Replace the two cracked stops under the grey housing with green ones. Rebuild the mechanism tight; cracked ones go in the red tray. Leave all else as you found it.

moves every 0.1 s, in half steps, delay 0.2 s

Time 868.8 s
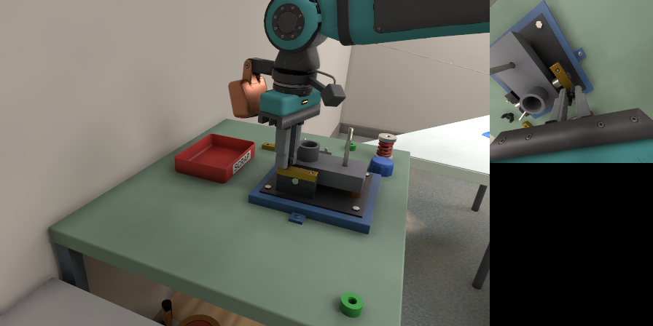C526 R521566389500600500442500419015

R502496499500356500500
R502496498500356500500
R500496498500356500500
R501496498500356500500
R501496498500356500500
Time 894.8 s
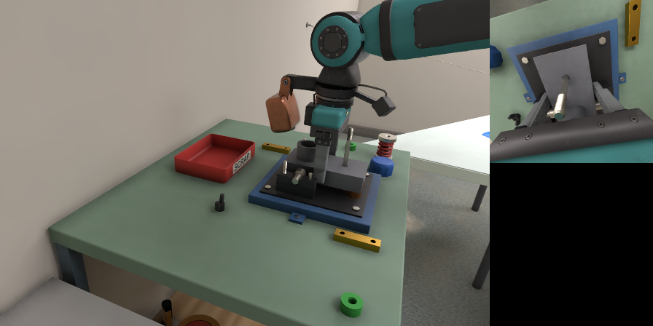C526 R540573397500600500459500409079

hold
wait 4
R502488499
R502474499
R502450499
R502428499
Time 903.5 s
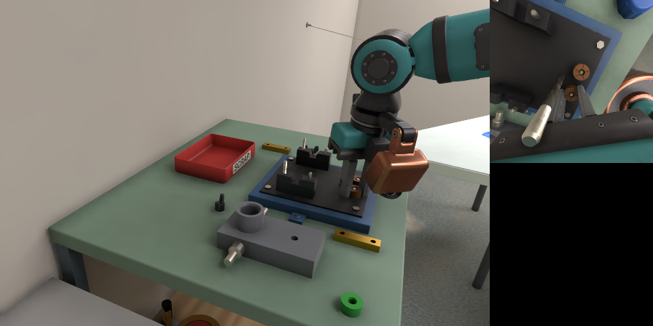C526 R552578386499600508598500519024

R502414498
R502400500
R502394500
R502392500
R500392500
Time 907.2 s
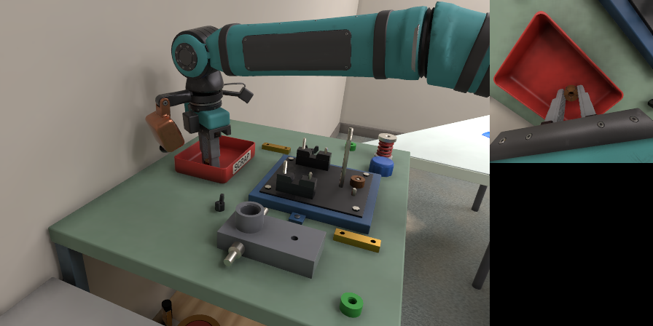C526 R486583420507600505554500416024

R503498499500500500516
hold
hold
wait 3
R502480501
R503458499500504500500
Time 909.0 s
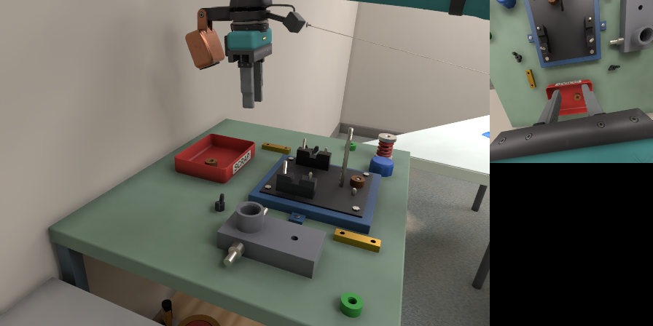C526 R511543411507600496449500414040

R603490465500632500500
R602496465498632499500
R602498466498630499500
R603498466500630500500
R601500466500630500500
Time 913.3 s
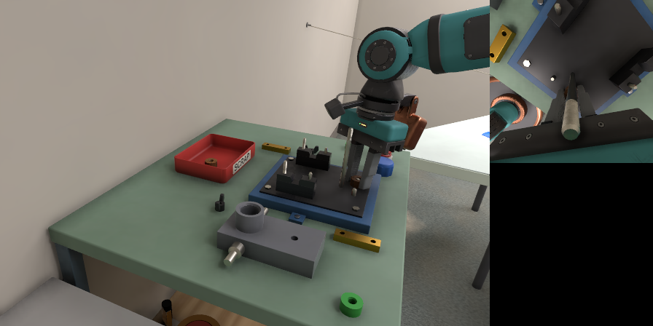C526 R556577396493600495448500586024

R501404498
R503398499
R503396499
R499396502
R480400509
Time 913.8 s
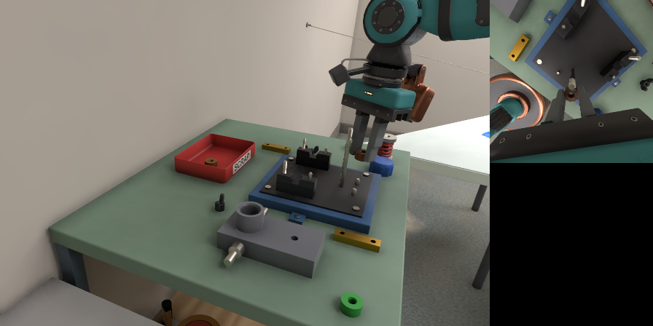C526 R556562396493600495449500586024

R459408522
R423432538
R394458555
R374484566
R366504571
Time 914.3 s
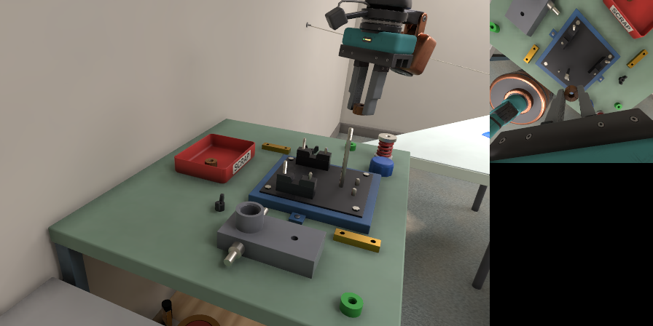C526 R549541400493600495448500586024

R366534571
R364564570
R363596572
R363614572
R366618571
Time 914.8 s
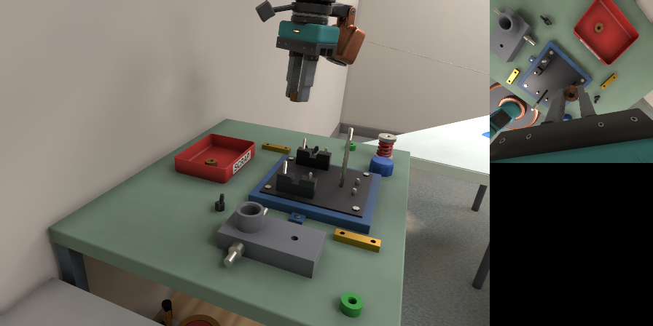C526 R521546415493600495448501586024

R373612568
R397590555
R425564539
R460532520
R483510509
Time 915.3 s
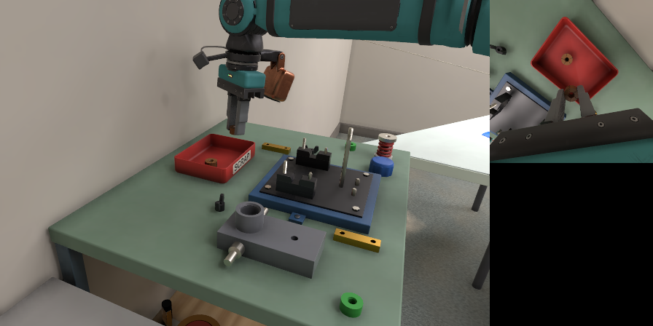C526 R496568428493600495448501586024

hold
hold
hold
R501510498
R499524497
R499542497
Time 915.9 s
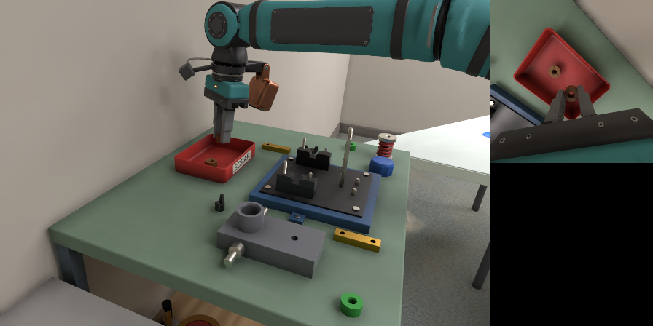C526 R490572431493600495448500586024

R499550497
R501542498
R501530498
R503514499
hold
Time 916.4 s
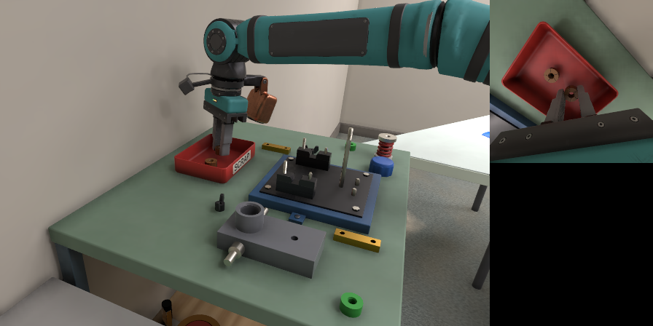C526 R490581430493600495448500586024

hold
hold
R501496498502500501516
hold
R501496498
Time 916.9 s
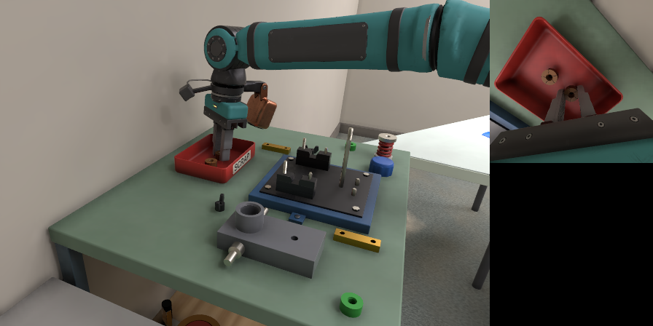C526 R490583430493600495448500586027

R502496501500500500500
R502498501
hold
hold
hold
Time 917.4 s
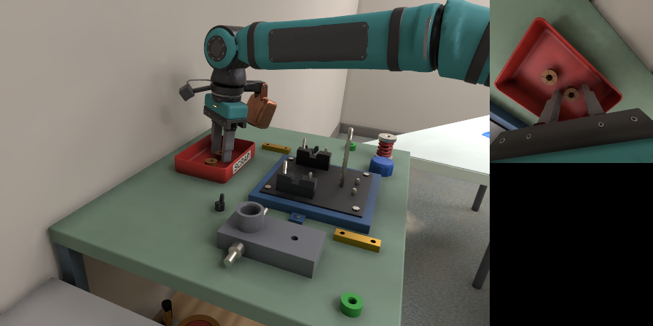C526 R490583430493600496448500586040

R503482499
R507466500
R525434506
R549414511
R584412523
R614430531
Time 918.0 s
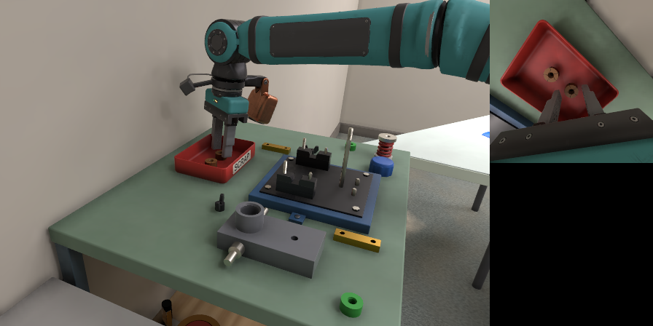C526 R491578431493600496448500586040

R633460538
R640482540
R640502540
R641514538
R641524538
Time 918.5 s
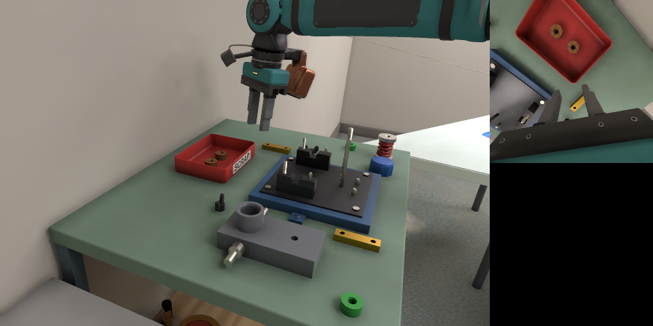C526 R513566437492600496448500586040

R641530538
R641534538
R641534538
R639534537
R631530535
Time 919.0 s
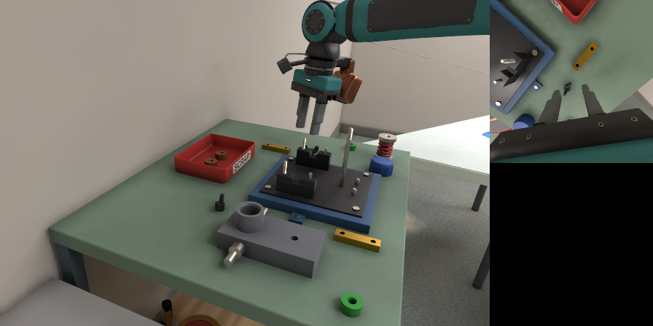C526 R545572446492600495448500586040

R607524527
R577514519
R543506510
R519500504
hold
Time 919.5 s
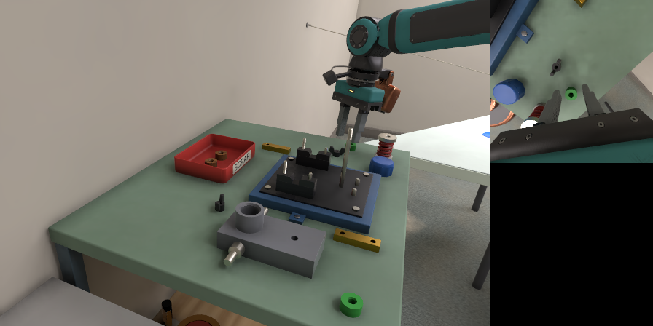C526 R567578452492600495448500586040

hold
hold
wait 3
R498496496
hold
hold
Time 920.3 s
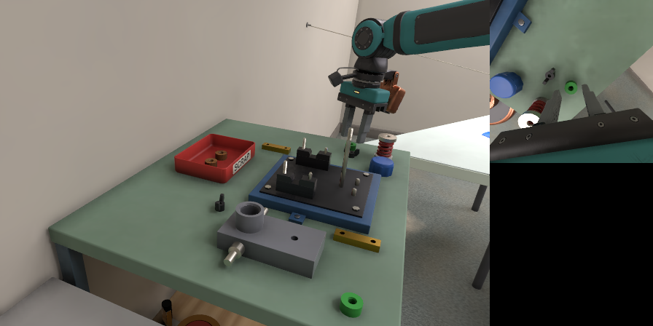C526 R570578453492600496448500586040

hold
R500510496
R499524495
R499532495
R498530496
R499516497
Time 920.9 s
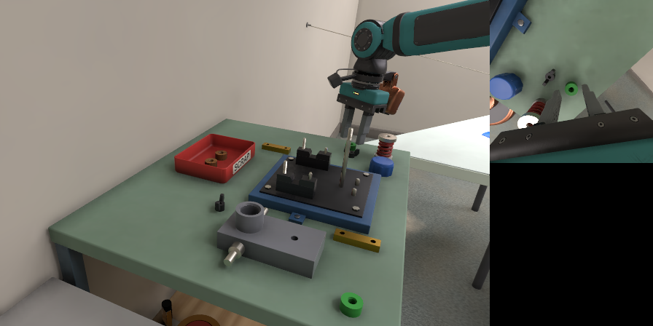C526 R569580453493600496448500586040

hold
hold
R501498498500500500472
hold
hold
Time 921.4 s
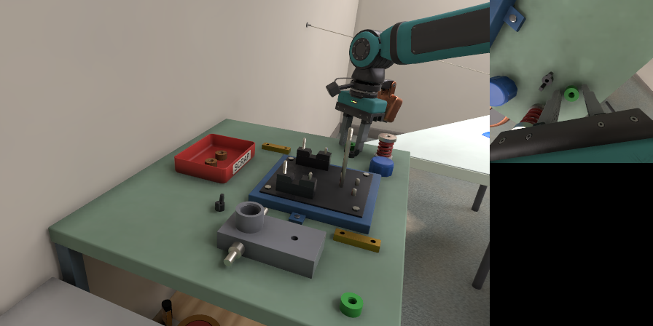C526 R569584453492600496448500586039

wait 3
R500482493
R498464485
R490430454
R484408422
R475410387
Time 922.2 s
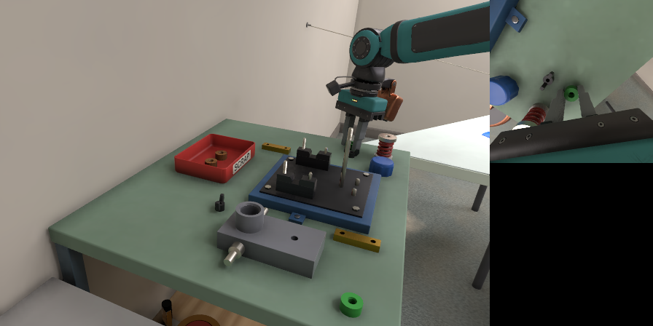C526 R569581452493600495449500586025

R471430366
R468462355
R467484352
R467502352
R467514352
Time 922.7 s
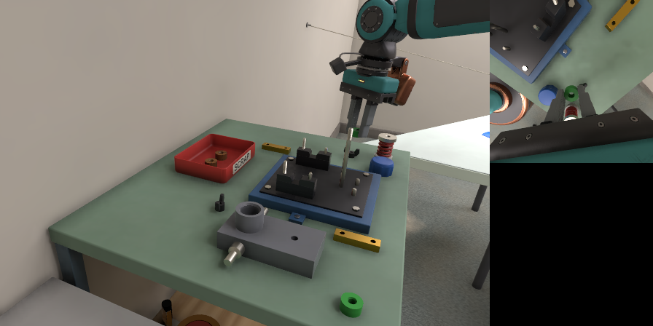C526 R563566427493600496449499586025

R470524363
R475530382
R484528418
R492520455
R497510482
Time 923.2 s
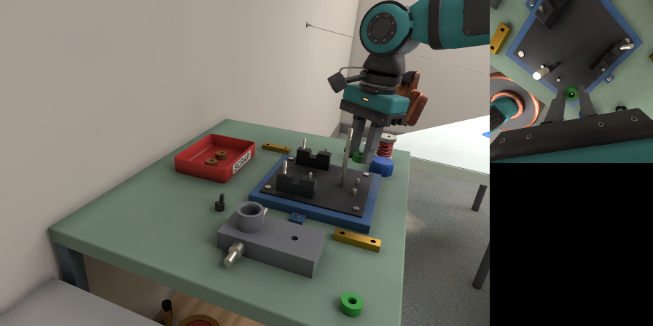C526 R557570399493600496449500586025

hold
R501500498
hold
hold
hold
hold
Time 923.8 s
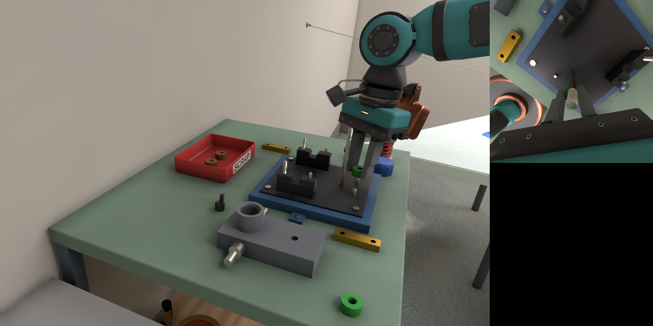C526 R556573396493600496448500586025

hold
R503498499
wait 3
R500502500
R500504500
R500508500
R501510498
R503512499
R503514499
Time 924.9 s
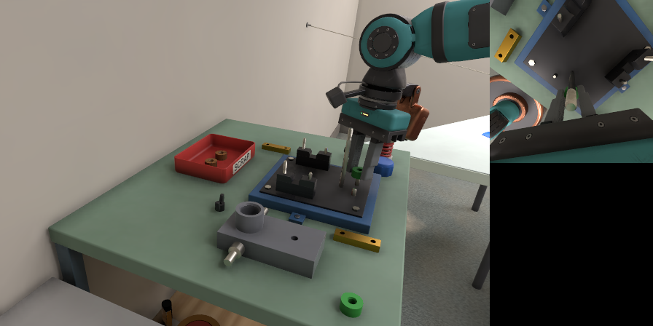C526 R556574396493600496448500586025

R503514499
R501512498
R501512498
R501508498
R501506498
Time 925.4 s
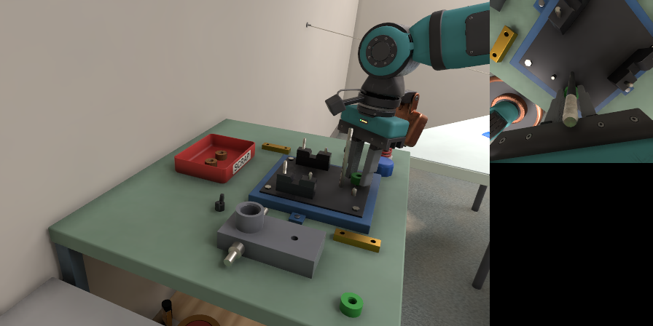C526 R556577396493600496448500586025

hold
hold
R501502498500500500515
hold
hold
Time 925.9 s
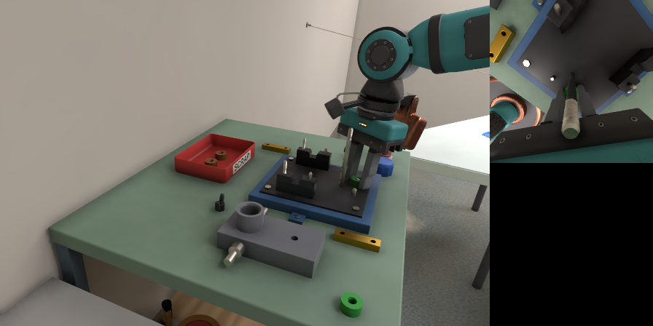C526 R556578396493600496448500586025

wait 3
R501484498
R501464498
R503432499
R503404499
R503386499
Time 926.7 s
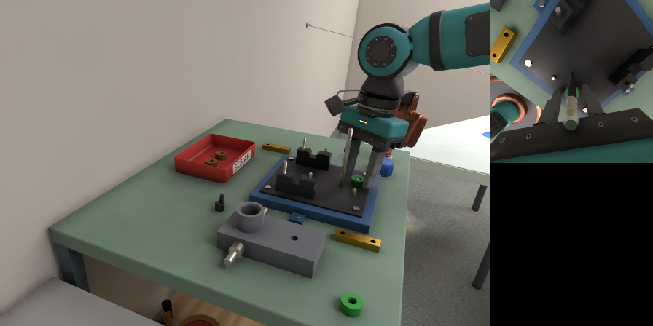C526 R556574396493600496448500586040

R501378498
R499378497
R500382493500494500500
R493400473500476500500
R486424447500452500500
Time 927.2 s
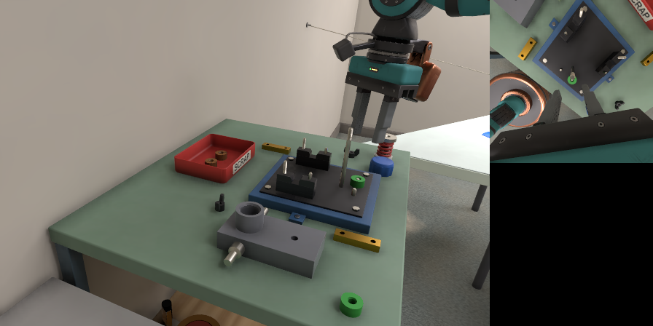C526 R556552396493600496448500586040

R475456410500422500500
R469478386500398500500
R465494369500384500500
R463502365500378500500
R462518364498378501500
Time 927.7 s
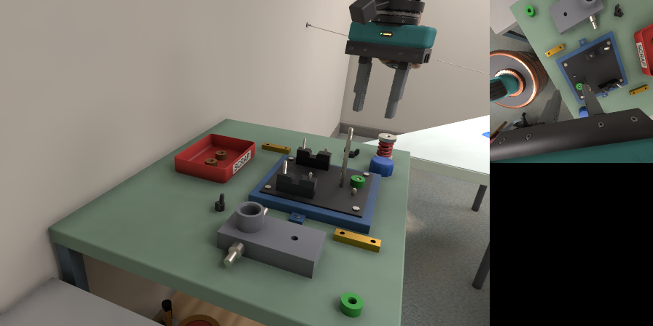C526 R552540381496600493415500553040

R463540363498378501500
R462572363498378500500
R463598363498378500500
R463616365498378500500
R464620370497382501500
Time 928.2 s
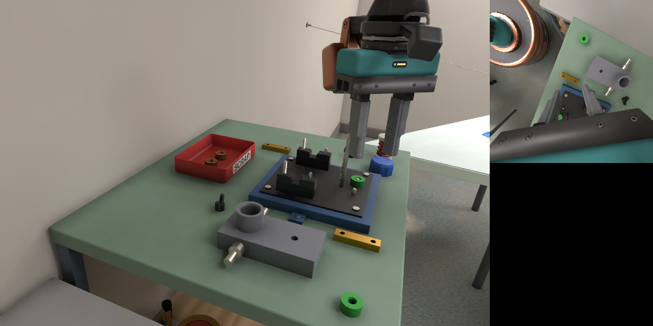C526 R544548353503600493405500468040

R470618388499398502500
R475610411499420501500
R487588445498450501500
R494562474
R501532493
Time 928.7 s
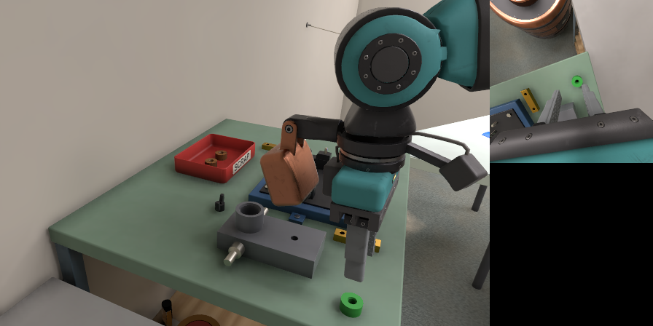C526 R536574328508600497456501410040

hold
hold
R502498499500500500500
hold
hold
R503510501
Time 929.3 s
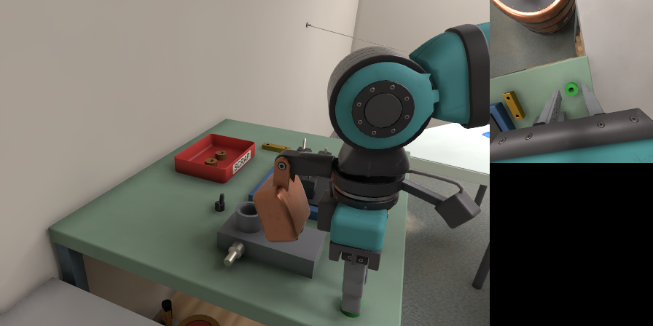C526 R536578327508600496459500409040

R501522502
R501530502
R501528502
hold
hold
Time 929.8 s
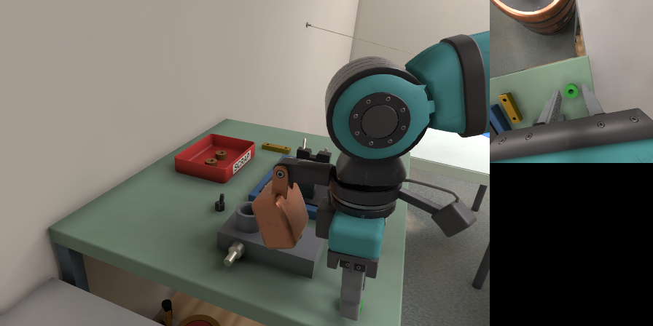C526 R536582327508600496459500409040

R504500498
R502498499501500502472
hold
hold
hold
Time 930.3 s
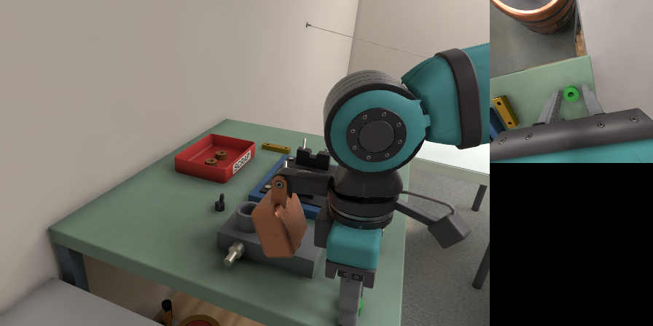C526 R536584327508600496459500409032

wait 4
R503496501
hold
hold
R504482505500496500500
R507464510500490500500
R513432529500470500500
R519410551500448500500
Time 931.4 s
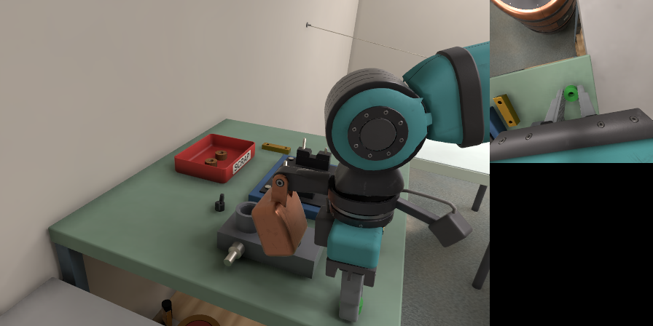C526 R536583327508600497460500408024

R524410574500422500500
R528430590500408500500
R528460597500400500500
R530482599500396498500
R530494601500396500500
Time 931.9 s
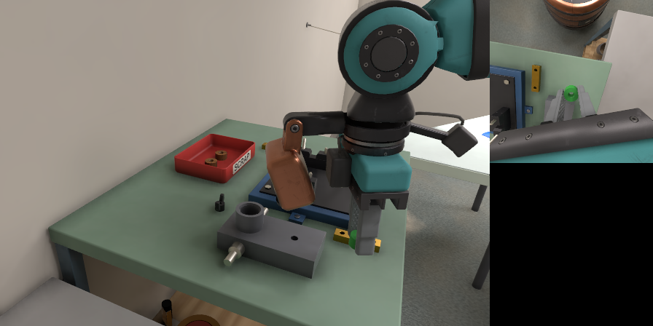C526 R540567342508600501513500401024

R530498600502394501500
R529498599502396501500
R529498598503394499500
R529498599501396499500
R528500598502396499500
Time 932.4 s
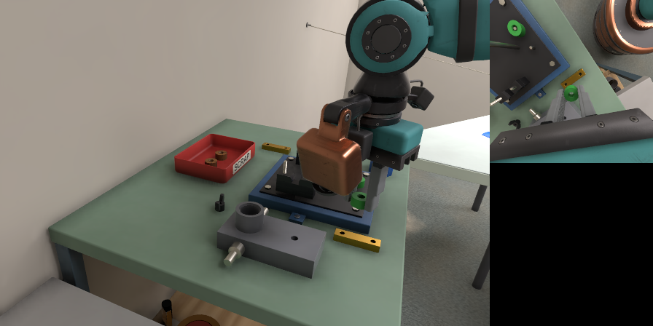C526 R545566361505600506573500431024

R527510598500396500500
R526524593500400500500
R522534577502418500500
R516536555502440500500
R511524529502466500500
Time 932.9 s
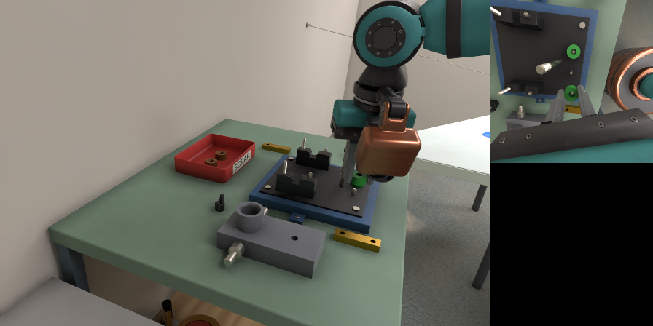C526 R551570383500600508600500505024

hold
hold
hold
hold
hold
hold
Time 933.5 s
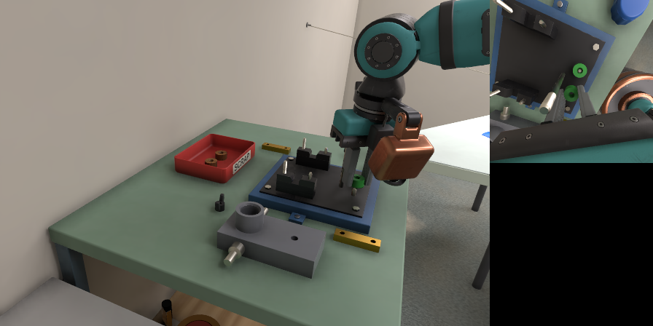C526 R552573387499600508598500519024

R500498498
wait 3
R500500498
R500504498
R500508498
R502512498
R502512498
R502512498
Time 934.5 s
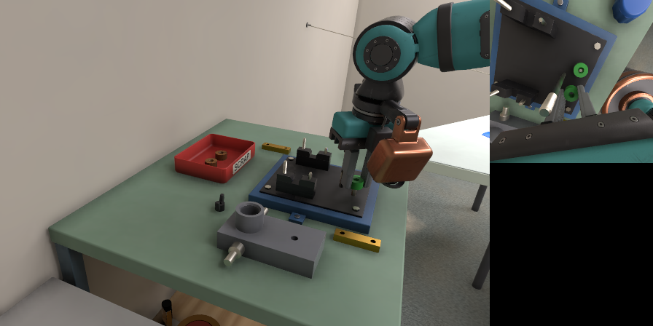C526 R552574386499600508598500519024

R502512500
R502512500
R502514498
R502510498
R502506498
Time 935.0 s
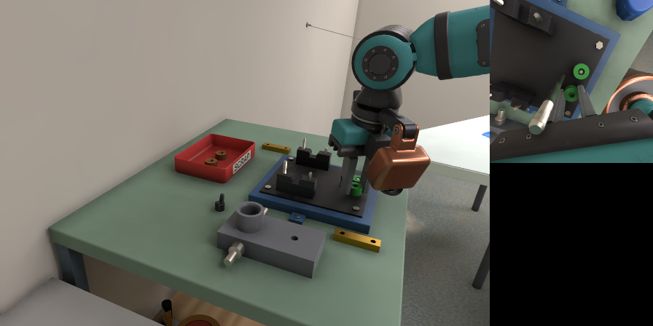C526 R552577386499600508598500519024

hold
hold
R500500500500500500516
hold
hold
hold
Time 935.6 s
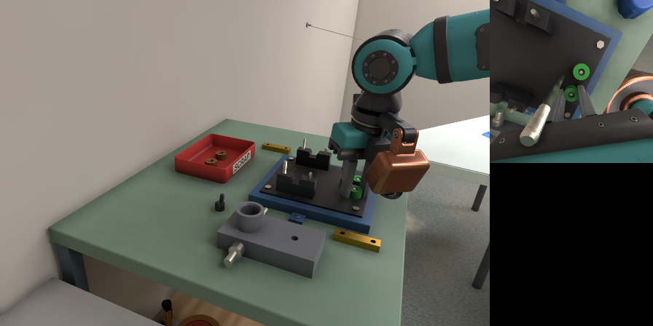C526 R552578386498600508598500519034

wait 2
R502482498
R502460498500502500500
R497426495500508500500
R490400490500520500540
R472392474498548500540
